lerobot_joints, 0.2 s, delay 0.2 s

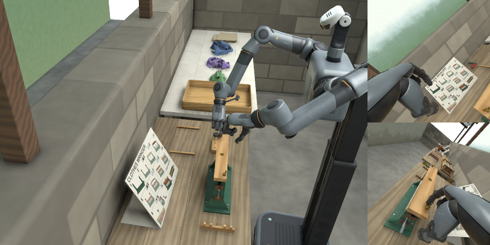R joints 107 27 -139 90 39 24 59, 522 62 243, -4 3 -100, 2 100 3, 38, tips 16 11 123, 27 87 125, 6 44 75, -13 40 67. L joints 34 146 -72 120 24 30 83, 444 494 509, 28 -7 -96, -93 23 -28, 26, tips 16 -18 124, 26 -75 125, 6 -44 75, -13 -40 67. Torso joints 827. Base. Camera 398 1559 1225, 18 -83 -53, -97 -22 2
{"right_j1.pos": 106.5, "right_j2.pos": 27.3, "right_j3.pos": -139.4, "right_j4.pos": 90.1, "right_j5.pos": 38.7, "right_j6.pos": 24.1, "right_j7.pos": 59.2, "right_grip.pos": 39, "right_thumb_x.pos": 16.3, "right_thumb_y.pos": 11.1, "right_thumb_z.pos": 123.4, "right_index_x.pos": 27.2, "right_index_y.pos": 87.1, "right_index_z.pos": 124.9, "right_middle_x.pos": 5.6, "right_middle_y.pos": 43.5, "right_middle_z.pos": 74.6, "right_ring_x.pos": -13.1, "right_ring_y.pos": 40.0, "right_ring_z.pos": 66.5, "left_j1.pos": 34.2, "left_j2.pos": 145.9, "left_j3.pos": -71.6, "left_j4.pos": 119.5, "left_j5.pos": 23.8, "left_j6.pos": 29.6, "left_j7.pos": 82.9, "left_grip.pos": 27, "left_thumb_x.pos": 16.4, "left_thumb_y.pos": -17.7, "left_thumb_z.pos": 123.9, "left_index_x.pos": 26.1, "left_index_y.pos": -75.5, "left_index_z.pos": 124.7, "left_middle_x.pos": 5.6, "left_middle_y.pos": -44.0, "left_middle_z.pos": 74.6, "left_ring_x.pos": -13.1, "left_ring_y.pos": -40.3, "left_ring_z.pos": 66.6, "t1.pos": 826.6, "forward.pos": 0.0, "left.pos": 0.0, "turn_left.pos": 0.0}

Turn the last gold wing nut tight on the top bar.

{"right_j1.pos": 106.4, "right_j2.pos": 27.4, "right_j3.pos": -140.0, "right_j4.pos": 89.7, "right_j5.pos": 38.6, "right_j6.pos": 24.3, "right_j7.pos": 59.2, "right_grip.pos": 20, "right_thumb_x.pos": 16.4, "right_thumb_y.pos": 11.8, "right_thumb_z.pos": 123.3, "right_index_x.pos": 25.1, "right_index_y.pos": 63.7, "right_index_z.pos": 122.8, "right_middle_x.pos": 5.6, "right_middle_y.pos": 43.6, "right_middle_z.pos": 74.7, "right_ring_x.pos": -13.1, "right_ring_y.pos": 40.0, "right_ring_z.pos": 66.6, "left_j1.pos": 34.0, "left_j2.pos": 145.9, "left_j3.pos": -71.2, "left_j4.pos": 119.6, "left_j5.pos": 23.7, "left_j6.pos": 29.4, "left_j7.pos": 83.2, "left_grip.pos": 27, "left_thumb_x.pos": 16.3, "left_thumb_y.pos": -17.6, "left_thumb_z.pos": 123.8, "left_index_x.pos": 25.9, "left_index_y.pos": -75.4, "left_index_z.pos": 124.5, "left_middle_x.pos": 5.6, "left_middle_y.pos": -44.0, "left_middle_z.pos": 74.7, "left_ring_x.pos": -13.3, "left_ring_y.pos": -40.2, "left_ring_z.pos": 66.7, "t1.pos": 826.5, "forward.pos": 0.0, "left.pos": 0.0, "turn_left.pos": 0.0}
